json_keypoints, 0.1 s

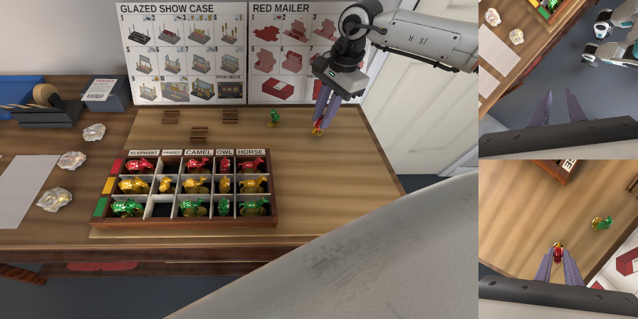R 467 -441 79, 0 0 -100, 100 1 0, 23. L 329 381 241, 0 0 -100, -88 -48 0, 32. Base. Head -25 53. Camera 138 -32 516, 55 -26 -80, -42 -91 0
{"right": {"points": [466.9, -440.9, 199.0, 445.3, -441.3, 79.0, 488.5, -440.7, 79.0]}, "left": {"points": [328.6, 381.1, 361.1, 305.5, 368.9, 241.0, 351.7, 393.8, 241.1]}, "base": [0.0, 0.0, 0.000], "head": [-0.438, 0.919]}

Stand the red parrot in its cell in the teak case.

{"right": {"points": [468.2, -431.5, 249.0, 458.0, -431.7, 129.0, 478.0, -431.4, 129.0]}, "left": {"points": [328.5, 381.2, 361.0, 305.5, 368.9, 241.0, 351.6, 393.9, 241.1]}, "head": [-0.435, 0.919]}
